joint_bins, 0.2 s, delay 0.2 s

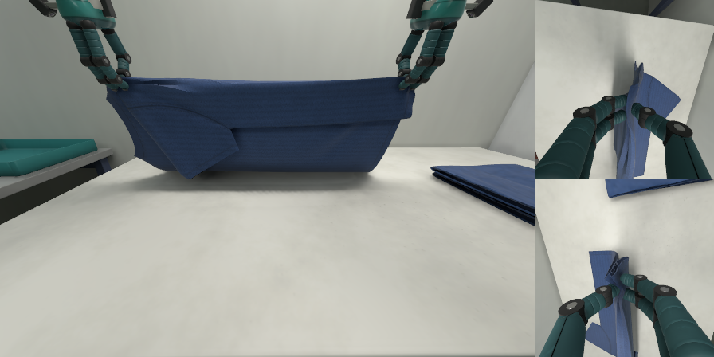R joints 100 59 -62 63 86 -96 -154, 633 -299 1057, 16 -1 -99, -99 -1 -16, 0, tips 0 -13 144, 12 2 146, -12 3 146. L joints 103 63 -70 66 -88 91 26, 627 312 1056, 17 0 -99, 99 0 17, 2, tips 0 16 145, 12 -3 147, -12 -3 146. Torso joints 456. Base. Head 0 25. Camera 198 0 1034, 91 0 -42, 0 -100 0

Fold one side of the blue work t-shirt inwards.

127 128 128 129 128 128 129 0 128 128 128 128 128 128 128 128 128 128 129 128 130 128 128 129 0 128 128 128 128 128 128 128 128 128 128 128 128 128 128 128
